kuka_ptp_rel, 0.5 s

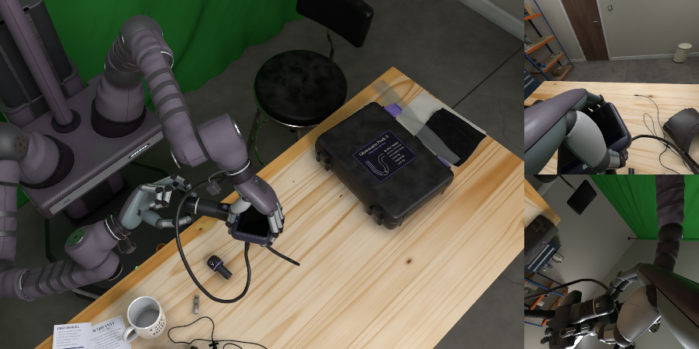R joints 52 100 100 109 143 -26 30, 604 13 324, 77 59 23, -64 74 22, 46, tips 15 12 139, 23 72 141, 6 73 141, -9 33 70, -22 32 63. L joints -33 36 -16 65 -24 55 65, 738 68 305, 7 -39 -92, -85 -51 15, 51, tips 15 -11 139, 21 -82 139, 4 -71 138, -13 -79 136, -27 -91 120. Torso joints 520. Camera 1139 -265 1428, -37 35 -86, 68 73 1

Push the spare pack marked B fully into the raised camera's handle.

R: PTP_REL {A1 7.22, A2 -0.96, A3 0.48, A4 8.41, A5 -0.55, A6 0.83, A7 3.55}
R: GRIP(45.8)
R: SET_index({index_x 0.3, index_y 1.5, index_z 0.2})
L: GRIP(36.3)
L: SET_little({little_x -0.8, little_y -1.2, little_z 0.1})
